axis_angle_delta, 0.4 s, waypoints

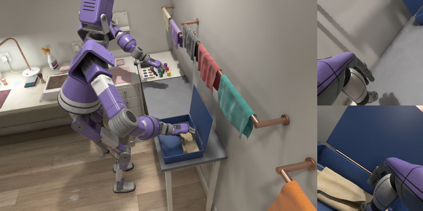R 473 -305 772, 42 0 -91, 91 0 42, 44, tips 15 17 125, 21 76 126, 4 76 125, -13 76 121. L 406 261 843, 26 -1 -97, -88 42 -24, 23, tips 15 -28 124, 21 -66 125, 4 -66 125, -13 -67 122. Base. Camera 232 -1137 1757, 8 75 -65, 99 -16 -6

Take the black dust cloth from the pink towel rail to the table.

right position: -2.5 0.0 3.0; rotation: -0.02 1.00 -0.02 6.7; gripper: 4.5; thumb: 0.0 0.1 0.0; index: 0.0 0.0 0.0; middle: -0.1 0.0 0.1; ring: 0.0 0.0 0.0
left position: 0.0 0.0 -0.1; gripper: 2.4; thumb: 0.0 0.1 0.0; index: 0.0 0.0 0.0; middle: 0.0 0.0 0.0; ring: 0.0 0.0 0.0
base: 0.0 0.0 0.0
